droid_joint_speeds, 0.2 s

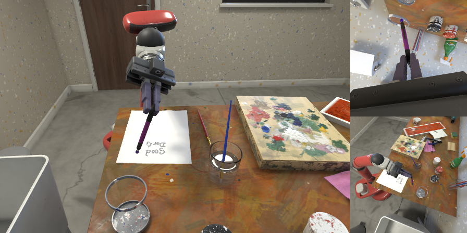R joints -19 7 -66 59 6 51 -27, 486 -353 1108, 65 -65 -38, 49 75 -44, 9. Torso joints 187. Camera 792 -631 1367, -54 63 -56, 76 65 1

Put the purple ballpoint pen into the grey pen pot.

[0.96, 0.38, 0.16, -0.16, 1.16, -0.26, 0.42, 1.00, 0.000]
